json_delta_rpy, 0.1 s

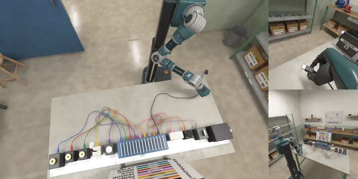R 289 -416 76, 26 31 -91, 75 -66 0, 5, tips 16 32 124, 17 58 125, 6 45 63, -10 43 56, -22 42 51. Base. Camera -243 -899 1142, -3 38 -92, 100 9 1

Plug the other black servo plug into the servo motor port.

{"arm": {"position": {"x": -1.0, "y": -0.7, "z": 0.0}, "grip": 0.00}, "base": {"forward": -1.1, "left": -0.5, "turn_left": -0.1}}
